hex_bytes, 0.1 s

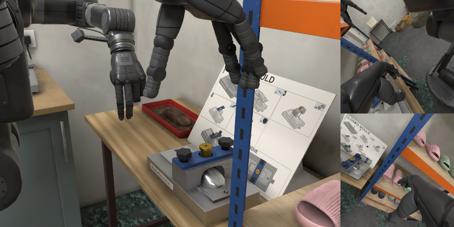R 32 117 399, 0 100 0, 92 0 40, 96, tips 15 -12 123, 21 106 124, 4 106 125, -13 107 122, -28 104 102. L -117 301 786, 0 100 0, -27 0 96, 44, tips 15 -17 124, 24 -76 126, 6 -76 125, -10 -40 66, -22 -39 59. Base. Camera 524, 0 37 93, 100 1 0

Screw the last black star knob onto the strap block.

done
